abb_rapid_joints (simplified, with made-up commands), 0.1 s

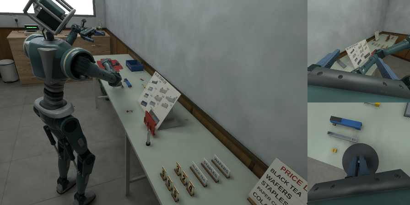R joints 57 0 -69 70 27 -82 64, 569 44 936, 47 0 -88, -2 -100 -1, 7. L joints 47 32 -9 113 -78 76 -36, 444 97 1312, 19 -96 -18, -96 -15 -25, 110. Torso joints 494. Base. Camera -567 -1142 1658, 72 48 -50, 59 -81 7
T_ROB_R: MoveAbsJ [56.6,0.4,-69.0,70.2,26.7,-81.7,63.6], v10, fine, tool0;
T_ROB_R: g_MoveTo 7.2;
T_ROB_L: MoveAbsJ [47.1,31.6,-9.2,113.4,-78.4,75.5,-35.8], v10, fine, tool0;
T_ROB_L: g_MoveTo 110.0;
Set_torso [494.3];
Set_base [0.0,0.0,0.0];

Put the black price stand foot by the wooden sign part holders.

T_ROB_R: MoveAbsJ [56.9,2.8,-69.3,73.7,27.7,-82.1,63.5], v150, fine, tool0;
T_ROB_R: g_MoveTo 0.0;
T_ROB_L: MoveAbsJ [47.1,31.7,-9.2,113.7,-78.5,75.5,-35.6], v20, fine, tool0;
Set_base [-0.2,0.0,0.0];
